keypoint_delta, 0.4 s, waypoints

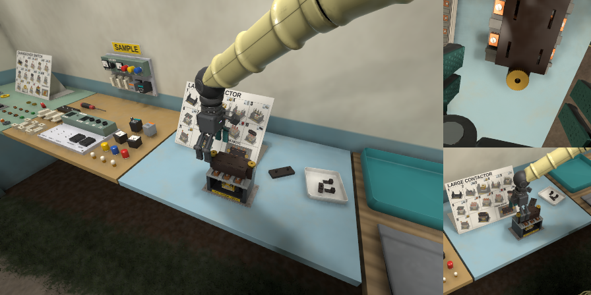R -28 417 537, 1 100 0, -47 0 -88, 112. Base. Camera 580, 0 60 80, 100 0 0

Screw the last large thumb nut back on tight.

R511438484499499502500501501 B500500500
